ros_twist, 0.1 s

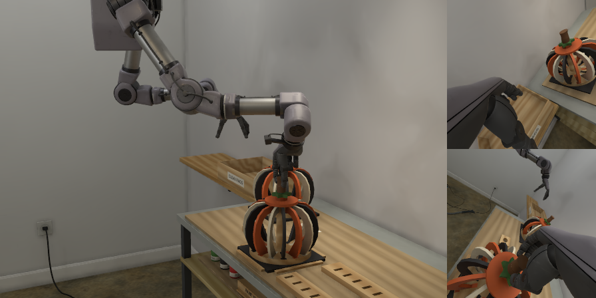R 492 -344 248, 1 1 -100, -13 99 0, 34, tips 15 23 124, 23 71 126, 5 71 125, -11 40 66, -27 38 59. L 372 324 259, 0 0 -100, -100 0 0, 96, tips 15 12 123, 26 -105 124, 5 -106 125, -16 -106 122, -40 -102 103. Base. Camera 280 -1943 697, 2 98 -21, 100 -3 0

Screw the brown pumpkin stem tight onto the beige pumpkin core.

right_twist: {linear: {x: -0.001, y: 0.002, z: 0.013}, angular: {x: 0.03, y: 0.01, z: 1.69}}
right_gripper: {position: 0.026}
right_thumb: {thumb_x: 0.000, thumb_y: 0.030, thumb_z: 0.000}
right_index: {index_x: -0.010, index_y: -0.030, index_z: 0.000}
right_middle: {middle_x: 0.000, middle_y: -0.040, middle_z: 0.000}
right_ring: {ring_x: 0.000, ring_y: 0.000, ring_z: 0.000}
right_little: {little_x: 0.000, little_y: 0.000, little_z: 0.000}
left_twist: {linear: {x: 0.000, y: 0.000, z: 0.000}, angular: {x: 0.00, y: 0.00, z: 0.00}}
left_gripper: {position: 0.096}
left_thumb: {thumb_x: 0.000, thumb_y: 0.000, thumb_z: 0.000}
left_index: {index_x: 0.000, index_y: 0.000, index_z: 0.000}
left_middle: {middle_x: 0.000, middle_y: 0.000, middle_z: 0.000}
left_ring: {ring_x: 0.000, ring_y: 0.000, ring_z: 0.000}
left_little: {little_x: 0.000, little_y: 0.000, little_z: 0.000}
cmd_vel: {linear: {x: 0.000, y: 0.000}, angular: {z: 0.00}}
